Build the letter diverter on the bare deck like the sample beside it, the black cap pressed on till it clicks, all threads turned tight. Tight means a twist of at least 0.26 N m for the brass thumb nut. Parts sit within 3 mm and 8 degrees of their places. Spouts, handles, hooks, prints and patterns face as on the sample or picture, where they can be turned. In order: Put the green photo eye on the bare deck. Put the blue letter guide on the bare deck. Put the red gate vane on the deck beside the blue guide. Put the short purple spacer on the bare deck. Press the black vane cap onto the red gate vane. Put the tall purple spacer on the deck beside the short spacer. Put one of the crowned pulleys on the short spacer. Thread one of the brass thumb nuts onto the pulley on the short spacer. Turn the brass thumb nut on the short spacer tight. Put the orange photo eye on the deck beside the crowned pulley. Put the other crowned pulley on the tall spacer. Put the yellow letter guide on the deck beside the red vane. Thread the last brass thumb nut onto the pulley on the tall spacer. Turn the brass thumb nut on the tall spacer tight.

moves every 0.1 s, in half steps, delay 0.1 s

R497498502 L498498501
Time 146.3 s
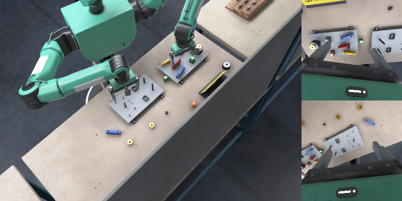C561 R455812428499600500412499452110e366770407 L525833489500600500412500453110e555745571

hold
L501498504
L505496507499496498500
L510494510499494498500
L514494513497494499500
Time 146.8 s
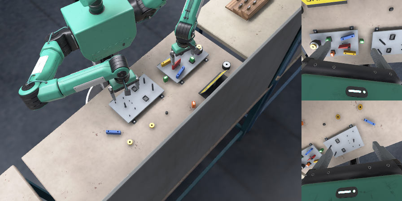C561 R455812428499600500412499452110e366770407 L527832491500600499413500450110e555746574

L519494516497492499500e498504526
L524492520497490499500e496504529
L523492523497488499500e500510534
L525494526497486499500e499514537
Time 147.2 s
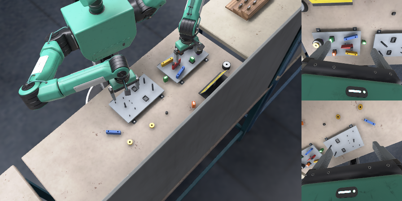C561 R455812428499600500412499452110e366769407 L532831495500600496418498443110e555748582

L527494528497486499500e500518542
L528496529498486501500e502524545
L527498532497484502500e501528548
L524500535495484503500e500532549
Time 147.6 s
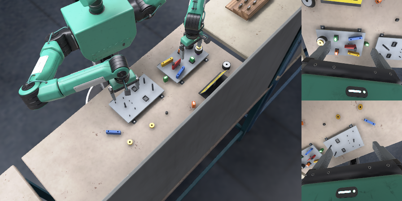C561 R455812428499600500412499452110e366770407 L538831501499600494424496435110e555754593

L520504532495486503500e503538547
L517508532496486505500
R497500499 L513512530497486507500
L508514526496488508500e506554537
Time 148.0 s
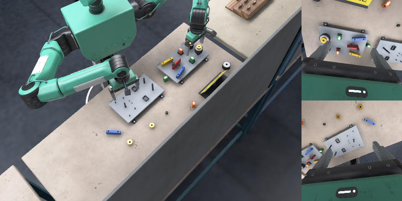C561 R455812428499600500412499452110e366770407 L543833507495599490432490427110e556764604

L503516522496490508500e510562535
L498520518497490509500e513566525
L495522513497492509500e514568520
L490524507497496509500e517574510
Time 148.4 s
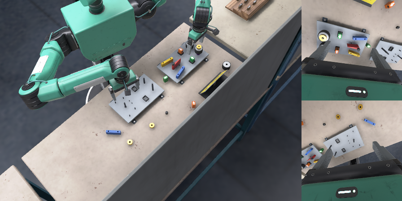C561 R455812428499600500412499452110e366770407 L543839511488598486439482423110e558779611

L483524500497498509500e520576501
L477524494497500509500e520574491
L473522489498504508500e524574481
L471520486500506507500e526574475
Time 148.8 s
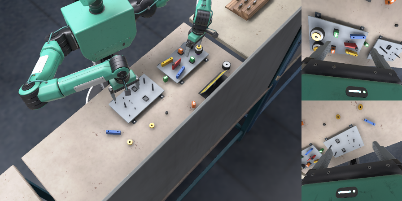C561 R455812428499600500412499452110e366770407 L538844509481597485440476424110e562794610

L467518481499508506500e527566465
L467516477501510504500
L466514475499512503500
Re502502499 L465510473500512500500e524540447
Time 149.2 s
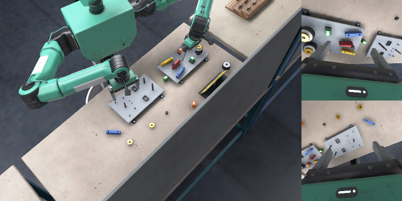C561 R455812428499600500412499452110e366770407 L532848505477596486435474428110e567807602

L463506475502514499500e524530440
L462504473502516496500e525522434
L466502475504514495500e521516432
L470500477503514493500e517510437
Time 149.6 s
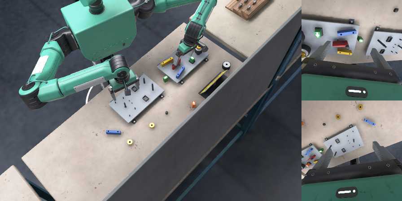C561 R455812428499600500412499452110e366770407 L524849498478597491426478436110e572811589

L472498481502514492500e514502439
L473496482503512491500e514496439
L477496484502512489500e511494442
L480496485502512489500e510484452
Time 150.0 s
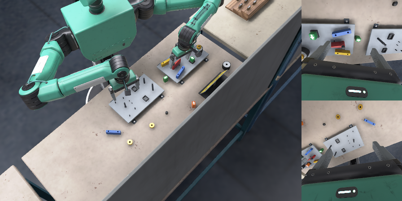C561 R455812428499600500412499452110e366770407 L520849494484599495420484443110e574811576

L484494487502510489500e508482455
L486494490502510489500e504484453
L490494492502508489500e503482459
L492494491503506491500e504482463
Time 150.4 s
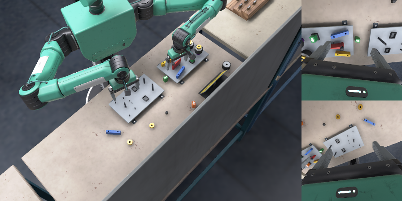C561 R455812428499600500412499452110e366770407 L517848492492600497415492448110e576807567

L491494494503506491500e502486467
L493496497502506492500e501486477
L495494496500504493500
L496494498501502494500
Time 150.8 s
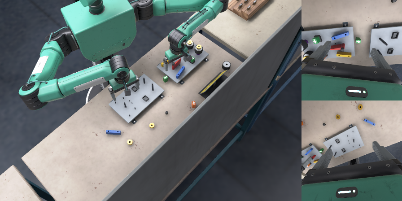C561 R455812428499600500412499452110e366770407 L516847490499600499412498452110e576803562

L497498499501502497500
Le499494496
L497498502
hold
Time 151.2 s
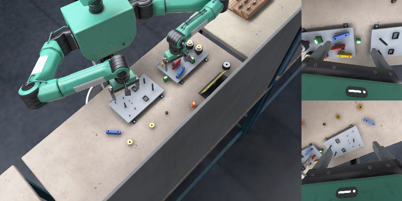C561 R455812428499600500412499452110e366769407 L516847490499600499412499453110e576802561

hold
hold
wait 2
L496496501
L494496502
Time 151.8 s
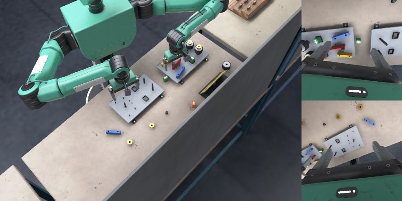C561 R455812428499600500412499452110e366769407 L516847490499600499412499452110e576802561

hold
hold
R491514497500516500500 L494506502502514499500
R483532493500534500500 L490516502502530499500
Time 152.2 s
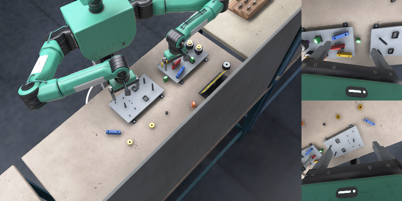C561 R454814427499600500409499459110e365769407 L515848491500600500409500459110e576803560

R478548489500548500500 L483526504500544500500
R474558487500558500460 L481530504500552500500
R471564486500564500460e468518496 L479534505500558500500
R473564485499566498460 L478536503500562500460
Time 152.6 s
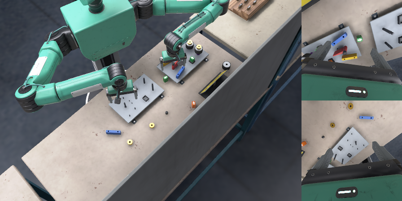C561 R449827424499600500400499503076e359773406 L512856491500600500400500499110e576806558

R471566483499568498460 L478536503500564500460
R470568484502568499460 L479536505500564500460e499510484
R469570483502568499500 L479536505500564500460
R469570483500568500500 L481532504500564500471
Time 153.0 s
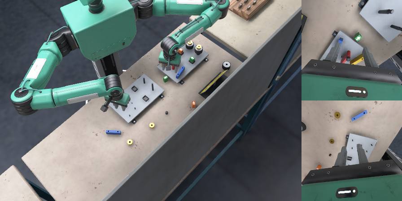C561 R443843420499600501415499553028e352779405 L507864492500600500412499547032e576809555

R471568483500568500500e476522497 L482530505500564500500
R473568485500568500500 L485528503499562498500
R470568484499570498500 L485526503499554498500
R470568484499568498500 L486526505500540500500
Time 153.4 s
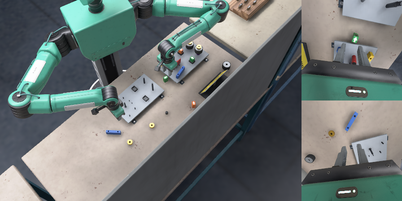C561 R437857417500600501447499585028e346785404 L505870492500600500436500577032e575812552

R471566483500568500500 L488530504500522500500
R473564485500568500500e483526500 L491532501
R479552488500562500500e490522500 L494520502
R484542491499550498500e493518500 L497504502500500500500
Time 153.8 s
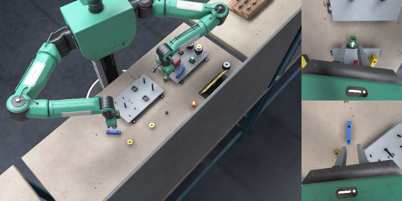C561 R432872413500600500499500600028e342791404 L503876493500600500444500583032e575816550

R487540495499528498500
R491536497500508500500
R494520499
hold
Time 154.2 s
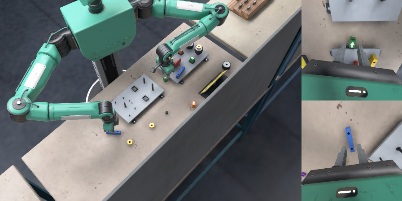C561 R430878412500600500507500600028e341794404 L503876493500600500445500583032e575816550

hold
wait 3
L501500502
hold
R498498504
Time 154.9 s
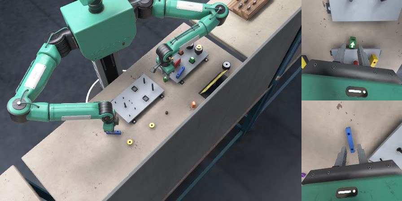C561 R430878412500600500507500600028e341794404 L503876493500600500445500583032e575816550

hold
R498498501
L498502501
L497514502
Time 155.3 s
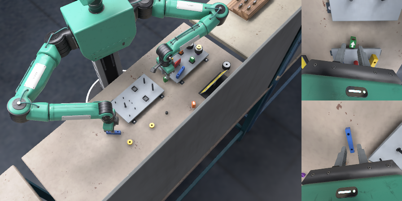C561 R430878412500600500507500600028e341794404 L503876493500600500445500583032e575816550

L496526505
L496534505
L497536502
L497532502
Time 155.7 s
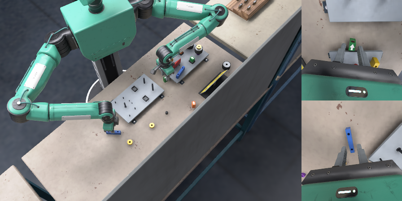C561 R430878412500600500507500600028e341794404 L502884493500600500445500583032e574820550

L498522501
L499512503
hold
hold
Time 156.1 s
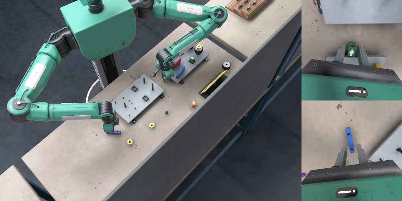C561 R430878412500600500507500600028e341794404 L502887493500600500445500583032e574821551

L498498501500500500468
hold
hold
hold
